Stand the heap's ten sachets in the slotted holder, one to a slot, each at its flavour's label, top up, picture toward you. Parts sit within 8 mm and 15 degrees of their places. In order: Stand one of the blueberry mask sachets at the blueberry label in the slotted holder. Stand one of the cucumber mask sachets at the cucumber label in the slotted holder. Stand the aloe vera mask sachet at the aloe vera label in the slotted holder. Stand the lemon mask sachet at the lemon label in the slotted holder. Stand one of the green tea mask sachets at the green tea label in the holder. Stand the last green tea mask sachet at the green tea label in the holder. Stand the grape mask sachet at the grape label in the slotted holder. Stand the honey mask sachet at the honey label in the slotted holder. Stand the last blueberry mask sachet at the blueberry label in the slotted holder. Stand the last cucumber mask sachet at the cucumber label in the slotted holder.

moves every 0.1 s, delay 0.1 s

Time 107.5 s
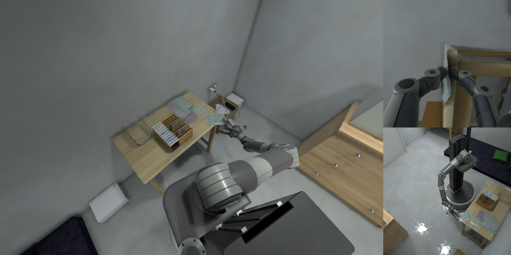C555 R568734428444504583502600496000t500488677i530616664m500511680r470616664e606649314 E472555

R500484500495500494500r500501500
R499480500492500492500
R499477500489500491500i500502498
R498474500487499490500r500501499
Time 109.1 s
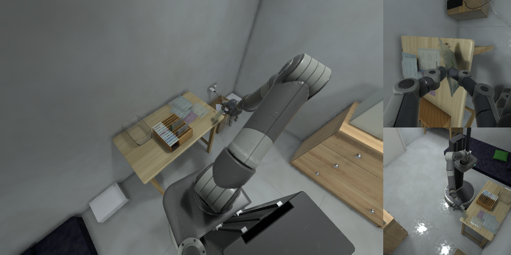C555 R559694426473582551560555442000t500488677i530617663m500511680r470618663e566556334 E472555

R487478499495500488500
R487479499496500489500
R487480499497501489500
R488481499498501489500
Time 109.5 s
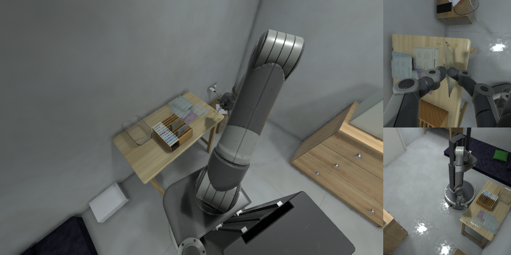C555 R554685425489588545568540439000t500488677i530617663m500511680r470618663e543545334 E472555

R488483498498501490500
R488484498499501491500
R488485498500501491500
R489485498500501491500
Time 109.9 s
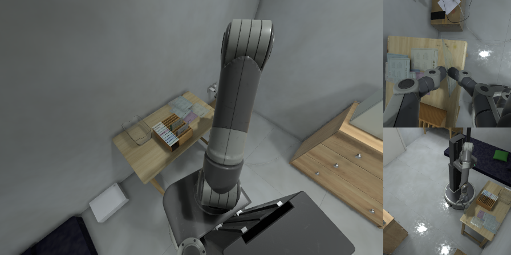C555 R549677424502590545572530437000t500488677i530617663m500511680r470618663e526540331 E472555

R489486497500501491500
R488487497501501492500
R488487497501501492500
R488488497501502492500
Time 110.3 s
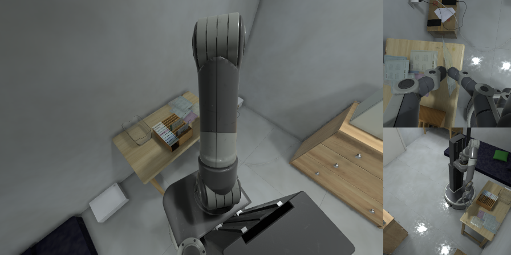C555 R545670423513588546574522436000t500488677i530617663m500511680r470618663e510538326 E472555

R487488498502502492500
R487488496502501492500
R487488495502501492500
R486488495503502492500
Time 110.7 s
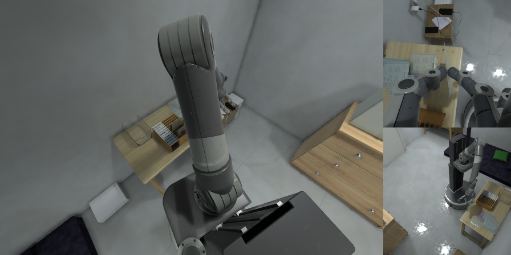C555 R540664421524584548575516435000t500488677i530617663m500511680r470618663e493539321 E472555

R485488495503502492500
R483488495504501492500e456511482
R481488493505502491500e453515478
R479488492505502491500e448521474
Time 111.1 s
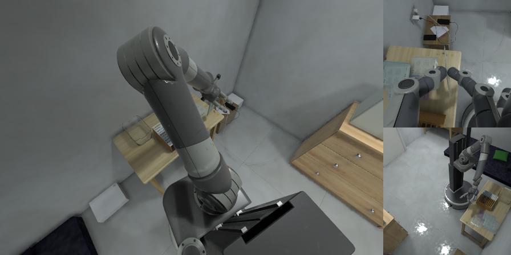C555 R533659419534578552575511435000t500488677i530617663m500511680r470618663e474543312 E472555

R477488492505502491500e445528471
R475488490506502490500
R474488490506501490500
R477490491505501492500
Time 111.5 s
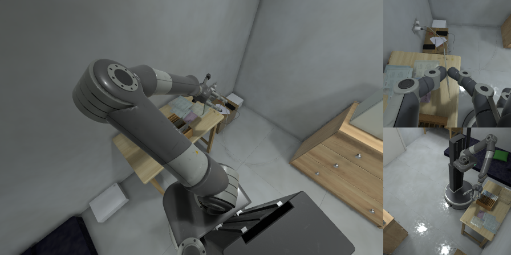C555 R523653415545568558574507434000t500488677i530617663m500511680r470618663e451556297 E472555

R484493494504501494500
R493497497
R498500499501501499500
hold
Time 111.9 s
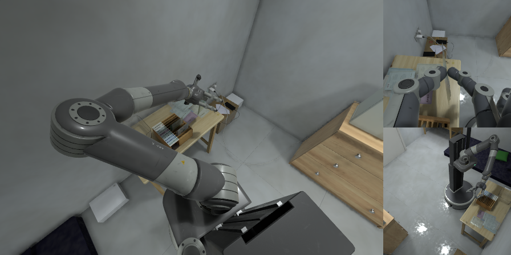C555 R517650412550562560574505433000t500488677i530617663m500511680r470618663e443564290 E472555

R500500500500500499500
R500500500
hold
hold
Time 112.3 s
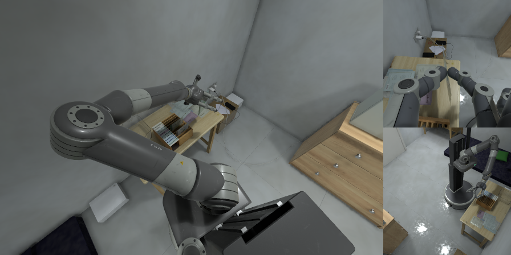C555 R517650412551561561574505433000t500488677i530617663m500511680r470618663e443565290 E472555

hold
hold
hold
hold
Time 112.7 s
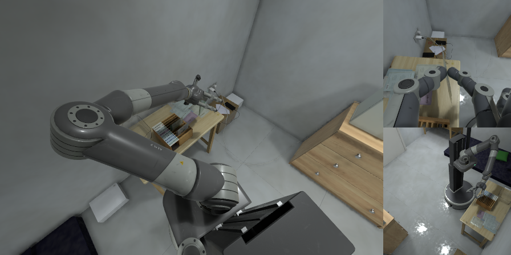C555 R517650412551561560574505433000t500488677i530617663m500510680r470618663e443565290 E472555

hold
hold
hold
hold
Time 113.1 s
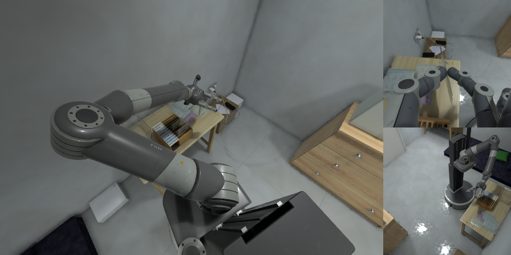C555 R517650412551561560574505433000t500488677i530617663m500510680r470618663e443565290 E472555

hold
hold
hold
R496500496499504501500
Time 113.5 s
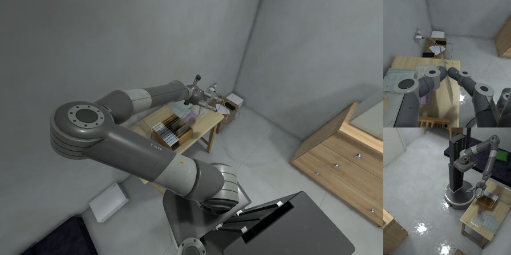C555 R517650412551561560574505433000t500488677i530617663m500511680r470618663e443565290 E472555

R491500492498509502500
R485500488498511501500
R482500484498511501500
R479500479498511501500
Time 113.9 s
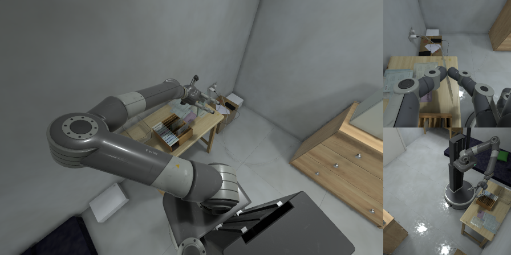C555 R512650408557564552565504424000t500488677i530617663m500511680r470618663e435576284 E472555

R475499476498511501500
R472500474498511501500
R472500473497511502500e493515479
R473500473498508501500e497508478
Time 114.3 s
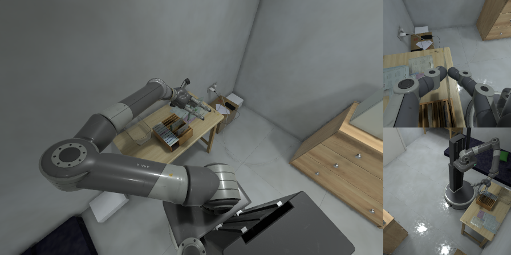C555 R501650397563566541552504414000t500487677i530617663m500511680r470618663e431586274 E472555

R475500474499504500500e499506474
R478501476499502500500e500506475
R482501480
R487500486
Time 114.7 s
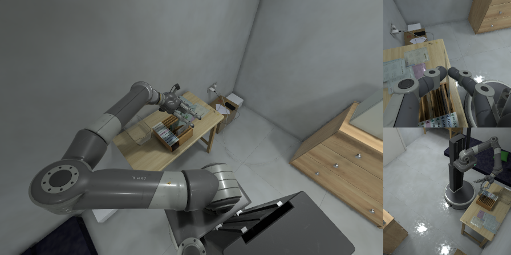C555 R491650386565567537547503412001t500487677i530617663m500511680r470618663e431589263 E472555

R491500490
R495500494
hold
hold
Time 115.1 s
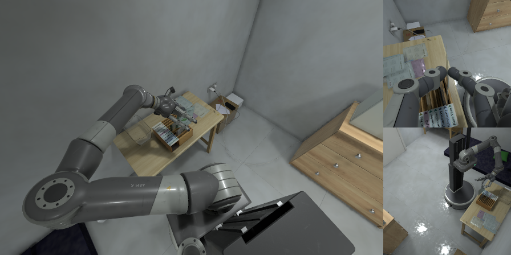C555 R487650382565567536546503411001t500487677i530617663m500511680r470618663e431589260 E472555

hold
hold
hold
hold
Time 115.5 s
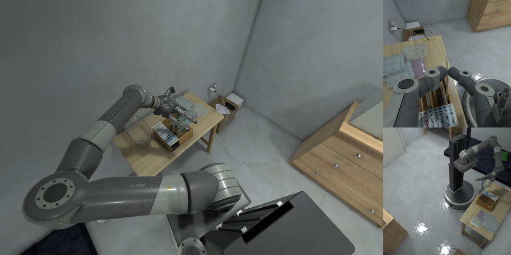C555 R487650382565567536546503411001t500487677i530617663m500511680r470618663e431589260 E472555

hold
hold
hold
hold
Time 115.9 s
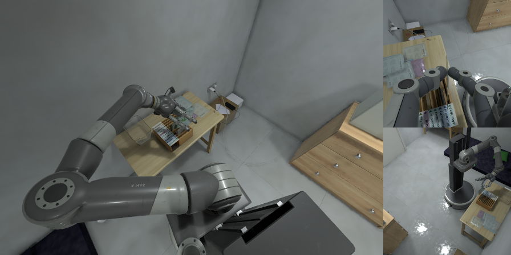C555 R487650382565567536546503411001t500487677i530617663m500511680r470618663e431589260 E472555

hold
hold
hold
hold
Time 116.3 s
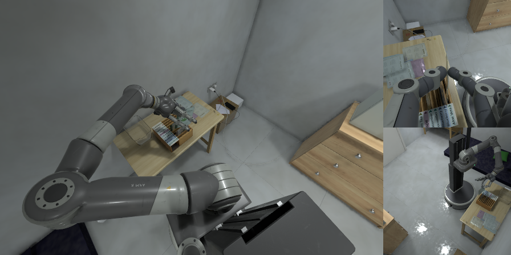C555 R487650382565567536546503411001t500487677i530617663m500511680r470618663e431589260 E472555

hold
hold
R500500500500499500500
R501499500500493500500
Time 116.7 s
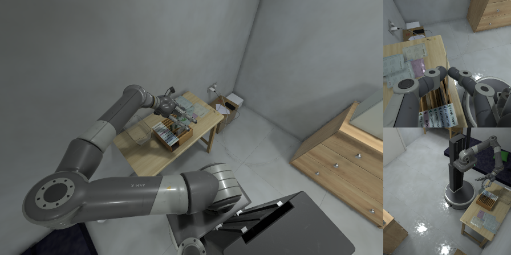C555 R487650382565567536547503412001t500487677i530617663m500511680r470618663e431589260 E472555

R502499500500487500500
R503498499500485500500
R502498499500486500500
R501498500500492500500
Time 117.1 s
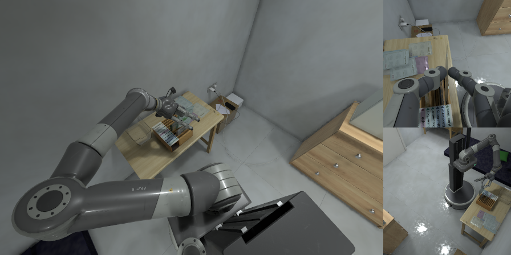C555 R488649382557567547562502422001t500487677i530617663m500512680r470618663e435582253 E472555

R501498501
hold
hold
hold
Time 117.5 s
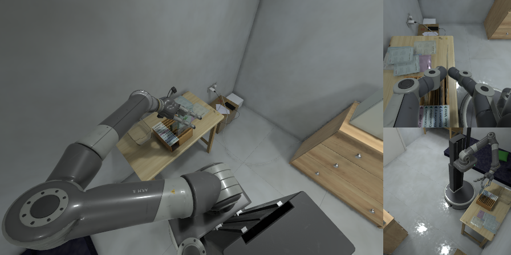C555 R488649382555567550566502425001t500487677i530617663m500511680r470618663e436581253 E472555

hold
hold
hold
hold
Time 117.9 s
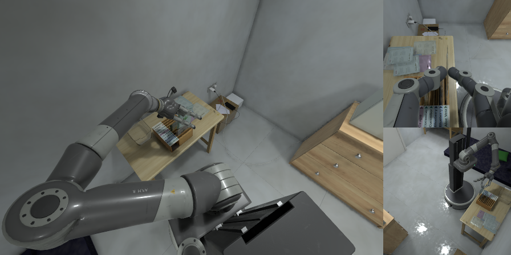C555 R488649382555567550565502424001t500487677i530617663m500511680r470618663e436581253 E472555

R500504500
R499507499500499501500
R499510499
R499513499500499500500
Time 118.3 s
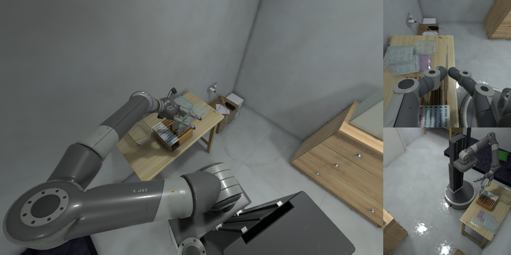C555 R488651382554568550566503425001t500487677i530617663m500511680r470618663e435581253 E472555

R499517499
R498519499500499500500
R499519500
R499520501500499500500
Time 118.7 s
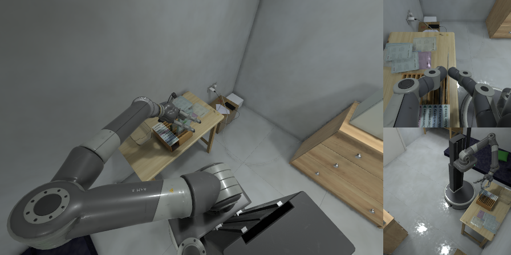C555 R487659382554567551567502426000t500488677i530617663m500511680r470618663e434585253 E472555

R499518501
R499514501e498502504
R500511500
R500509500
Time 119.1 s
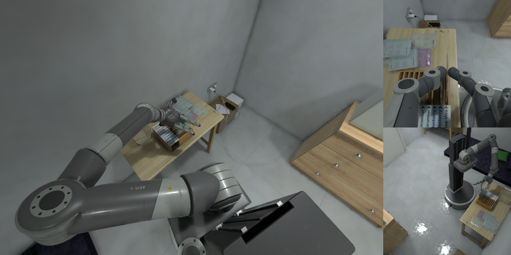C555 R487666382554567551567502426000t500488677i530617663m500511680r470618663e432588255 E472555

R500508500
R500508500
R500509500t500504499
R500509501
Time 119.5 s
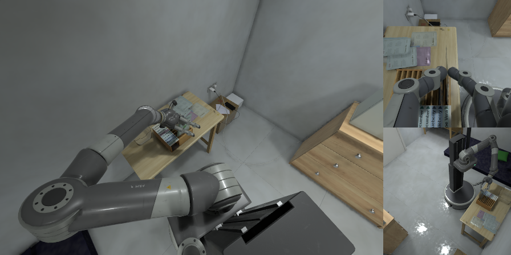C555 R487670382554567551567502426000t500488677i530617663m500511680r470618663e431590256 E472555

R502507502
R504505504
R505504505
R505504505
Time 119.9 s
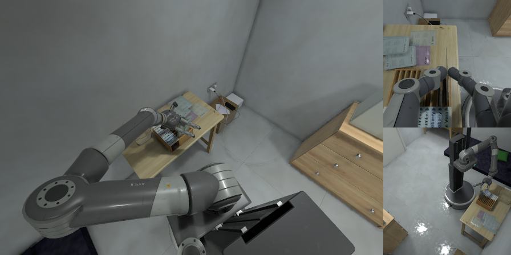C555 R488673383554567551567502426000t500488677i530617663m500511680r470618663e431591259 E472555

R504504503
R502504501
R501507500
R500509499
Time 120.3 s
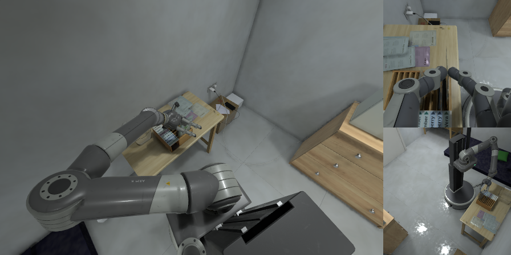C555 R489675385554567551567502426000t500488677i530617663m500511680r470618663e430591261 E472555

R497511496
R494512494
R493514492
R494516492
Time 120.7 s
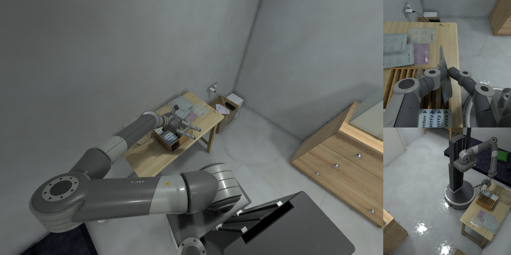C555 R488680383554567551567503426000t500488677i530617663m500511680r470618663e429595259 E472555

R495518494
R496518496
R498511498
R500504499
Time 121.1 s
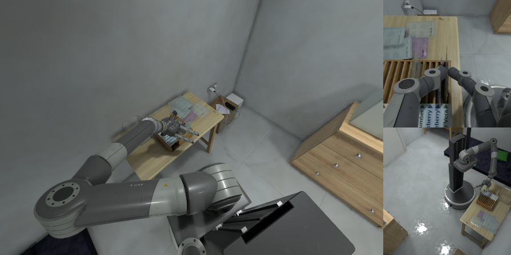C555 R486688380554567551567502426000t500488677i530617663m500511680r470618663e428600257 E472555

hold
hold
hold
hold
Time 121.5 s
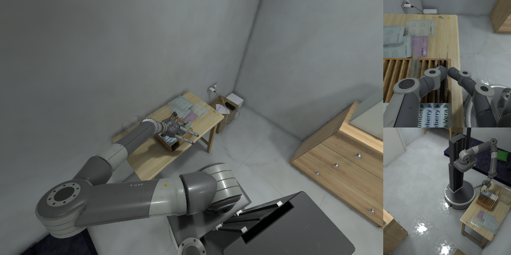C555 R486688380554567551567502426000t500488677i530617663m500511680r470618663e428600257 E472555

hold
hold
hold
Ri500501500r500503497
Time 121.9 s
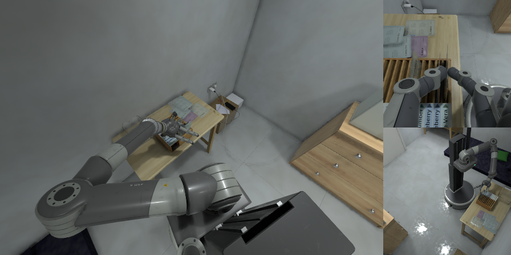C555 R486688380554567551567502426000t500488677i530617663m500511680r470618663e428600257 E472555

Rt500501498i500502499m500495497r500504497
Rt500497499i500505497m500501498r500505496
Rt500493499i500506495m500506498
Rt500493500m500507499r500504496
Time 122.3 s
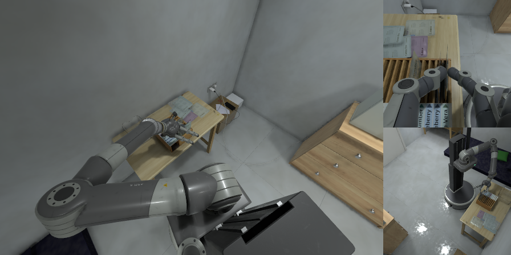C555 R486688380554567551567502426001t500487676i530621660m500511679r470622660e428600257 E472555

Rt500494500
Rt500497500r500503497
Rr500505496
R500499500r500503497
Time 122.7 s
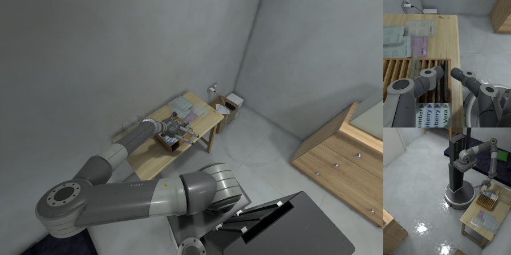C555 R486688380554567551567502426013t500480676i530624657m500517678r470621660e428600257 E472555

R500491500r500503497
R500482500
R500478500
R501479500e504486496
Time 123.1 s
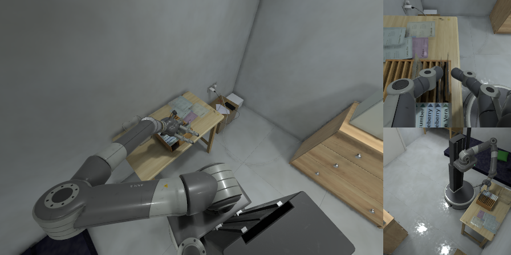C555 R485683380553567551568503426014t500480676i530624657m500517678r470624657e430596256 E472555

R500486501
hold
hold
hold
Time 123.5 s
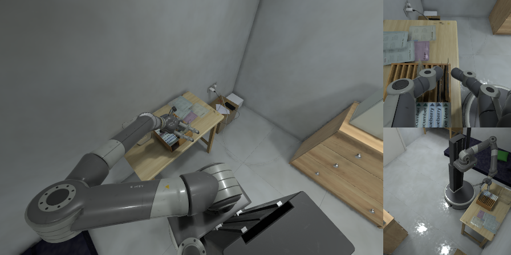C555 R485678380553567551567502426014t500480676i530624657m500517678r470625657e430594255 E472555

hold
Rt500491503i500496503m500509503r500496503
Rt500472508i500486511m500528506r500486511
Rt500444505i500476516m500548506r500475517
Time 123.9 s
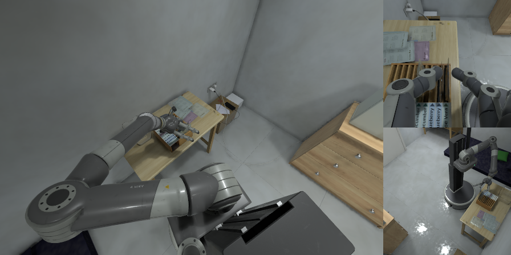C555 R485678380554567551567502426030t500473679i530620661m500526681r470620660e430594255 E472555

Rt500436498i500472517m500552501r500472517
Rt500450493i500478512m500545495r500477512
Ri500487506m500531493r500487506
Rt500486495
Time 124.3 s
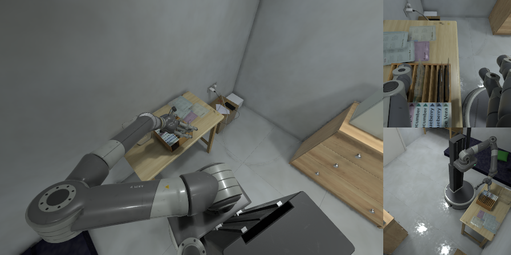C555 R485678380554567551567502426146t500413678i530593677m500582681r470592677e430594255 E472555

Rm500508497
R501500501t500500499i500496501m500499499r500496501
R504500510494496502500t500511499i500488500m500489499r500488500
R507499520488492505500i500488500r500488500
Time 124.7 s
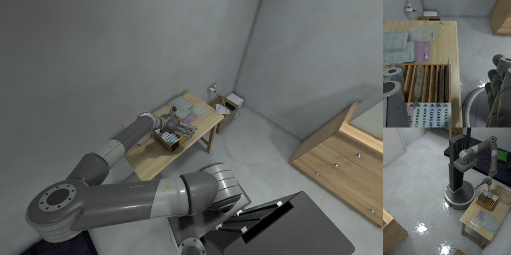C555 R486678382552569550569500428151t500412677i530586679m500586679r470586679e431590260 E472555

R509499526486491507500t500510499i500490499m500490499r500489499
R510499527486490507500t500508499i500490499m500489499r500489499
R509498526487489508500t500507500i500489500m500488500r500488500
R509498527488488509500t500506500i500488500m500488500r500488500
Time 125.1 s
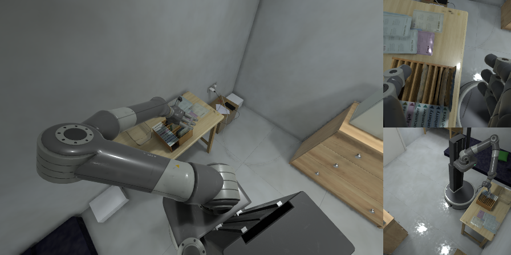C555 R490678393537584540580493440124t500423676i530571678m500571678r470571678e443565287 E472555

R509499527490487509500t500507500i500488500m500487500r500487500
R509500526492486509500t500507500i500488500m500487500r500488500e548467548
R508500524494486509500t500508500i500488500m500487500r500488500e545476541
R508501523495486509500t500509499i500488500m500487500r500487500e544481537
